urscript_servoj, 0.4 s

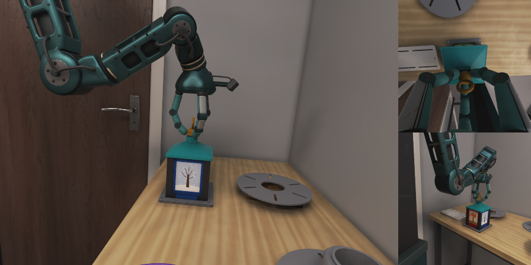R joints 18 10 114 32 -97 136, 448 -62 172, 0 0 -100, -80 -61 0, 25, tips 0 -20 151, 19 11 151, -17 10 151. Torso joints 833. Base. Camera 302 -603 275, 29 94 -19, 96 -28 7
servoj([0.3190, 0.1697, 1.9869, 0.5592, -1.6940, 2.3762])
rq_move(213)
set_thumb([0.000, -0.020, 0.151])
set_index([0.019, 0.011, 0.151])
set_middle([-0.017, 0.010, 0.151])
set_torso([0.833])
set_base([0.000, 0.000, 0.0000])

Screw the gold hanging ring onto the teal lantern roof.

servoj([0.3342, 0.1840, 1.9657, 0.6176, -1.7426, 2.2847])
rq_move(246)
set_thumb([0.000, -0.006, 0.145])
set_index([0.000, 0.000, 0.141])
set_middle([0.001, -0.001, 0.140])
set_base([0.000, 0.000, -0.0004])
